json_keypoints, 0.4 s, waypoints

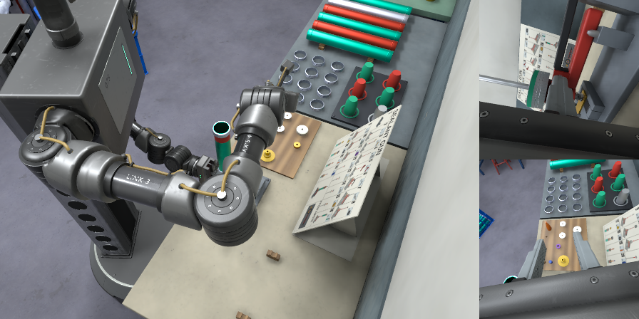R 536 51 363, 19 75 -63, 97 -24 0, 43. L 402 -55 79, 90 -43 0, 0 0 -100, 0. Base. Camera 472 -693 1109, -4 58 -82, 100 4 -2
{"right": {"points": [513.5, -39.1, 439.0, 505.6, 58.8, 363.3, 566.4, 43.8, 363.4]}, "left": {"points": [293.6, -3.8, 79.2, 402.1, -55.0, 69.1, 402.1, -55.0, 89.1]}, "base": [0.0, 0.0, 0.000]}

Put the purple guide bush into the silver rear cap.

{"right": {"points": [531.5, 44.2, 298.4, 503.2, 139.2, 223.9, 565.8, 137.3, 223.9]}, "left": {"points": [293.3, -3.9, 79.4, 401.8, -55.1, 69.1, 401.8, -55.1, 89.1]}}
